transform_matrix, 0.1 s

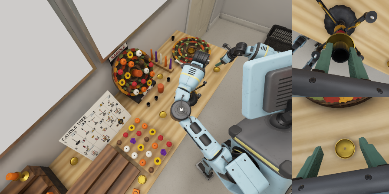R 633 -335 103, 40 14 -91, 32 -95 0, 70. L 549 33 266, 0 0 -100, 58 -81 0, 30. Base. Camera 200 515 1113, 44 -16 -88, -53 -84 -11
right matrix: 0.859 0.325 0.397 0.633 0.294 -0.946 0.139 -0.335 0.420 -0.003 -0.907 0.103; gripper: 0.070
left matrix: 0.814 0.581 0.001 0.549 0.581 -0.814 0.003 0.033 0.003 -0.002 -1.000 0.266; gripper: 0.030
base: 0.000 0.000 0.000

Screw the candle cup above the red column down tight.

right matrix: 0.859 0.325 0.396 0.633 0.294 -0.946 0.139 -0.335 0.420 -0.003 -0.907 0.103
left matrix: 0.990 0.140 -0.006 0.549 0.140 -0.990 -0.001 0.032 -0.006 0.000 -1.000 0.266; gripper: 0.000
